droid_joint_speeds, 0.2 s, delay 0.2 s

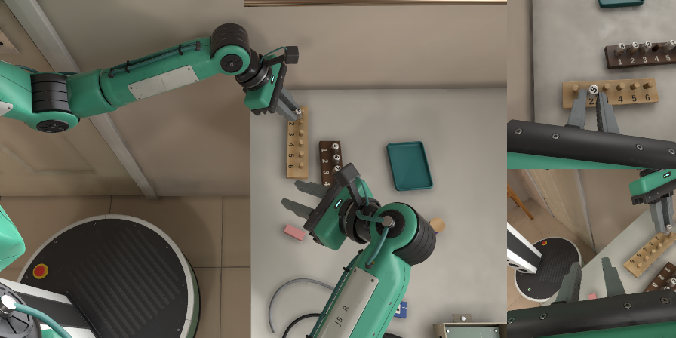R joints 15 46 -12 101 -79 94 -76, 486 -283 159, -15 78 -61, 98 20 1, 30. L joints 28 -8 -31 79 23 -72 156, 642 -122 61, 33 -52 -79, -84 -54 0, 15. Torso joints 720. Camera 270 -414 870, 25 28 -92, 74 -67 0

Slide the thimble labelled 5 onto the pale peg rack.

[0.00, 0.00, 0.00, 0.00, 0.00, 0.00, 0.00, 0.73, -0.03, -0.02, 0.00, -0.16, -0.02, 0.17, -0.06, 0.91, 0.000]
